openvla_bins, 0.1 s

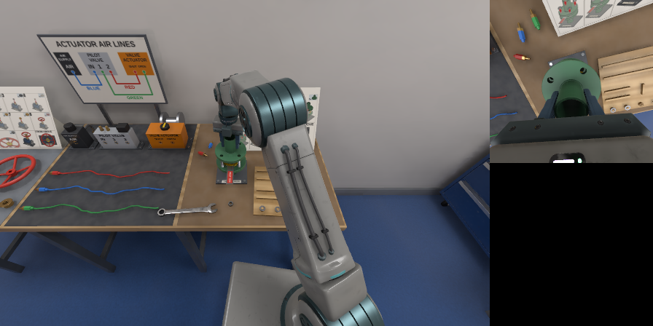R -58 -75 816, -1 66 75, 98 15 -12, 47. Base. Camera 741, 0 -66 -75

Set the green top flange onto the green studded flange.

128 131 131 128 128 128 87 128 128 128
